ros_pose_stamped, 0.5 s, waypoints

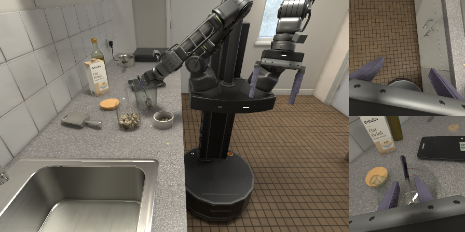R 167 -471 122, -54 -57 -62, -72 69 0, 37. L 492 1 221, 34 -14 -93, -29 -96 3, 110. Camera 1066 -309 506, -85 -1 -53, -1 100 0
right_pose: {position: {x: 0.1673, y: -0.4707, z: 0.1217}, orientation: {x: 0.356, y: -0.828, z: 0.170, w: 0.399}}
right_gripper: {position: 0.0372}
left_pose: {position: {x: 0.4925, y: 0.0012, z: 0.2214}, orientation: {x: 0.972, y: -0.144, z: 0.181, w: 0.043}}
left_gripper: {position: 0.1100}

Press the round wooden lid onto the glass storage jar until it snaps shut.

right_pose: {position: {x: 0.1869, y: -0.4772, z: 0.1860}, orientation: {x: 0.365, y: -0.841, z: 0.156, w: 0.367}}
right_gripper: {position: 0.0398}
left_pose: {position: {x: 0.4514, y: -0.1294, z: 0.1921}, orientation: {x: 0.945, y: -0.254, z: 0.181, w: 0.096}}
